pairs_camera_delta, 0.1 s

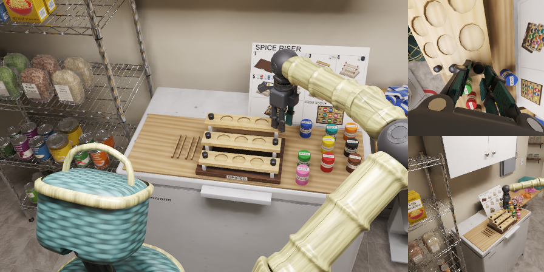R 262 -48 1371, 9 73 68, 68 -54 50, 29. Camera 1077, -8 -73 -68

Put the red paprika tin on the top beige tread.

position x=+0 y=-5 z=-6 rotation rx=+0.0 ry=+0.0 rz=-0.1
